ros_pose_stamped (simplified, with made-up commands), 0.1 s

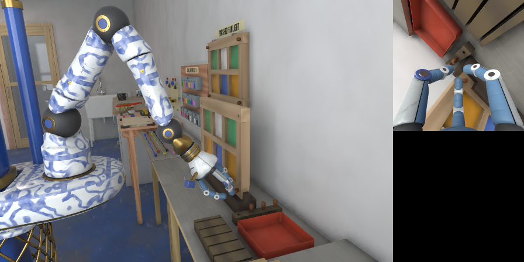R 522 -217 902, 62 -20 -76, -10 94 -33, 23, tips 0 -19 146, 17 10 146, -17 9 147. Base. Camera 231 -914 1263, 27 94 -22, 96 -29 -4
pose: {position: {x: 0.5220, y: -0.2169, z: 0.9023}, orientation: {x: -0.101, y: 0.933, z: -0.142, w: 0.314}}
gripper: {position: 0.0229}
thumb: {thumb_x: 0.0000, thumb_y: -0.0195, thumb_z: 0.1465}
index: {index_x: 0.0169, index_y: 0.0099, index_z: 0.1464}
middle: {middle_x: -0.0168, middle_y: 0.0095, middle_z: 0.1466}
base: {forward: 0.0000, left: 0.0000, turn_left: 0.000}

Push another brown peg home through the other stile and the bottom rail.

pose: {position: {x: 0.5211, y: -0.2237, z: 0.9060}, orientation: {x: -0.051, y: 0.959, z: -0.109, w: 0.255}}
gripper: {position: 0.0231}
thumb: {thumb_x: 0.0000, thumb_y: -0.0187, thumb_z: 0.1467}
index: {index_x: 0.0164, index_y: 0.0099, index_z: 0.1466}
middle: {middle_x: -0.0164, middle_y: 0.0093, middle_z: 0.1470}
base: {forward: 0.0003, left: 0.0000, turn_left: 0.000}
